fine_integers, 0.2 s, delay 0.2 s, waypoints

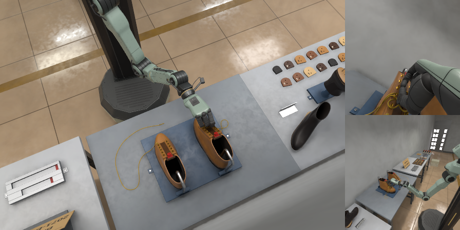R 723 345 143, 67 25 -70, 70 10 71, 0, tips 23 47 129, 26 64 130, 8 54 76, -14 52 67. Camera 1082 100 1236, -38 8 -92, 23 97 -2
72326,34518,14278,16293,20028,9400,0,2260,4693,12918,2552,6400,13021,842,5371,7581,-1421,5214,6694

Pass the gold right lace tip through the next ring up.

72696,33820,14157,16568,19846,9427,80,2352,5368,12564,2629,5870,12747,844,5373,7573,-1373,5127,6727
